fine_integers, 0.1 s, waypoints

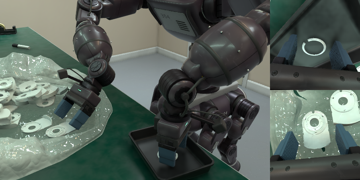R 839 196 781, 77 14 -62, 18 -98 -1, 78. L 673 482 774, -1 0 -100, 89 45 0, 68. Camera 1034 853 1188, -50 -75 -43, -83 56 -1
83923,19593,78109,-27430,-2400,-13306,7800,67327,48218,77390,-16373,-26737,14,6800

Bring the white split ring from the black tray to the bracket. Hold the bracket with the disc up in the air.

83872,19564,77188,-27437,-2419,-13316,7800,67426,48124,76495,-16311,-26825,51,6800
